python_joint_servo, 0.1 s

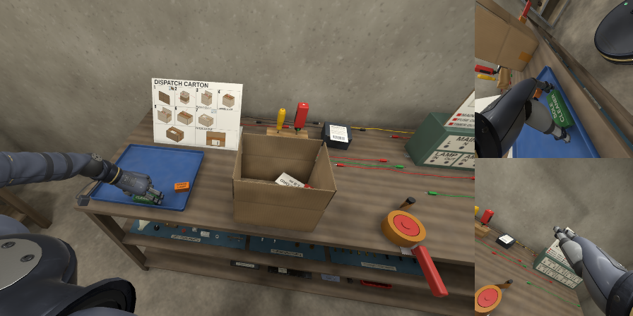R joints 28 101 -26 111 89 -20 11, 548 -428 426, 52 11 -85, 83 18 53, 30, tips 56 104 74, 27 144 97, 4 153 102, -18 145 97, -40 123 85. L joints 58 83 -103 77 150 -42 -129, 395 524 35, 23 12 -96, -25 97 7, 96, tips 15 11 123, 24 -105 124, 6 -106 126, -10 -40 66, -21 -39 59. Torso joints 781. Base. Head 23 46. Camera 124 32 694, 64 28 -71, 40 -92 0
right.servo_j([0.489, 1.762, -0.449, 1.941, 1.561, -0.356, 0.195])
right.gripper.move(0.030)
right.move_thumb(0.056, 0.104, 0.074)
right.move_index(0.027, 0.144, 0.097)
right.move_middle(0.004, 0.153, 0.102)
right.move_ring(-0.018, 0.145, 0.097)
right.move_little(-0.040, 0.123, 0.085)
left.servo_j([1.020, 1.451, -1.794, 1.344, 2.615, -0.729, -2.245])
left.gripper.move(0.096)
left.move_thumb(0.015, 0.011, 0.123)
left.move_index(0.024, -0.105, 0.124)
left.move_middle(0.006, -0.106, 0.126)
left.move_ring(-0.010, -0.040, 0.066)
left.move_little(-0.021, -0.039, 0.059)
torso.move(0.781)
base.move(0.000, 0.000, 0.000)
head.move(0.409, 0.795)

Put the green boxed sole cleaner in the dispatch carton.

right.servo_j([0.490, 1.765, -0.452, 1.942, 1.564, -0.354, 0.194])
right.move_index(0.027, 0.143, 0.097)
right.move_ring(-0.017, 0.145, 0.098)
right.move_little(-0.040, 0.123, 0.084)
left.servo_j([1.009, 1.446, -1.794, 1.340, 2.627, -0.720, -2.259])
left.move_thumb(0.015, 0.012, 0.123)
left.move_index(0.024, -0.106, 0.124)
left.move_ring(-0.010, -0.040, 0.065)
left.move_little(-0.022, -0.039, 0.059)
